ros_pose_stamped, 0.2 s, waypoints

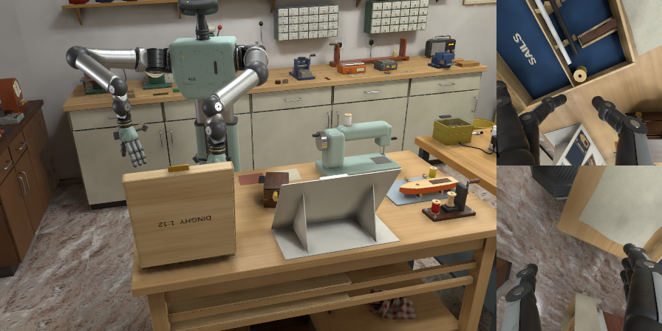R 423 -308 948, 1 2 -100, 71 71 2, 126, tips 0 -75 145, 23 74 147, 0 74 147, -23 74 147. L 699 114 931, 10 -2 -99, -96 26 -10, 38, tips 0 29 145, 23 -102 130, 0 -27 146, -23 -102 129. Base. Camera 2112 346 1675, -91 -8 -41, -6 100 -4
right_pose: {position: {x: 0.4235, y: -0.3079, z: 0.9482}, orientation: {x: -0.382, y: -0.924, z: -0.010, w: 0.001}}
right_gripper: {position: 0.1261}
right_thumb: {thumb_x: 0.0000, thumb_y: -0.0753, thumb_z: 0.1451}
right_index: {index_x: 0.0230, index_y: 0.0737, index_z: 0.1467}
right_middle: {middle_x: 0.0000, middle_y: 0.0737, middle_z: 0.1467}
right_ring: {ring_x: -0.0230, ring_y: 0.0737, ring_z: 0.1467}
left_pose: {position: {x: 0.6989, y: 0.1139, z: 0.9307}, orientation: {x: -0.606, y: 0.794, z: -0.037, w: 0.035}}
left_gripper: {position: 0.0383}
left_thumb: {thumb_x: 0.0000, thumb_y: 0.0289, thumb_z: 0.1447}
left_index: {index_x: 0.0230, index_y: -0.1021, index_z: 0.1296}
left_middle: {middle_x: 0.0000, middle_y: -0.0271, middle_z: 0.1462}
left_ring: {ring_x: -0.0230, ring_y: -0.1023, ring_z: 0.1293}
base: {forward: 0.0000, left: 0.0000, turn_left: 0.000}

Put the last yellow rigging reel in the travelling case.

right_pose: {position: {x: 0.4230, y: -0.3029, z: 0.9503}, orientation: {x: -0.381, y: -0.924, z: -0.008, w: 0.000}}
right_index: {index_x: 0.0230, index_y: 0.0736, index_z: 0.1468}
right_middle: {middle_x: 0.0000, middle_y: 0.0736, middle_z: 0.1468}
right_ring: {ring_x: -0.0230, ring_y: 0.0736, ring_z: 0.1468}
left_pose: {position: {x: 0.6987, y: 0.1191, z: 0.9306}, orientation: {x: -0.606, y: 0.793, z: -0.039, w: 0.033}}
left_gripper: {position: 0.0384}
left_thumb: {thumb_x: 0.0000, thumb_y: 0.0287, thumb_z: 0.1446}
left_index: {index_x: 0.0230, index_y: -0.1024, index_z: 0.1297}
left_middle: {middle_x: 0.0000, middle_y: -0.0272, middle_z: 0.1461}
left_ring: {ring_x: -0.0230, ring_y: -0.1029, ring_z: 0.1287}
base: {forward: -0.0099, left: 0.0349, turn_left: 0.000}
